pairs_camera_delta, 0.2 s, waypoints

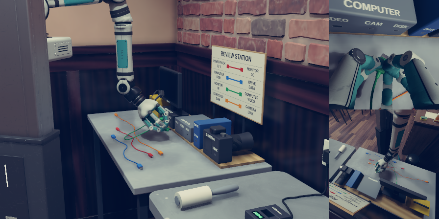R 2 77 1664, 70 72 1, -45 45 -77, 10, tips 0 -12 140, 7 -3 137, 7 9 140, -3 16 142, -13 -14 142. Base. Camera 550, -1 -97 -24

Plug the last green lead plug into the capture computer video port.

position x=-9 y=-9 z=+40 rotation rx=-0.1 ry=-7.9 rz=-3.5 grip=-10 thumb thumb_x=+0 thumb_y=+6 thumb_z=-4 index index_x=-7 index_y=+2 index_z=-6 middle middle_x=-8 middle_y=-11 middle_z=-9 ring ring_x=+5 ring_y=-19 ring_z=-12 little little_x=+16 little_y=+16 little_z=-13 | base forward=+0 left=+0 turn_left=+0.0
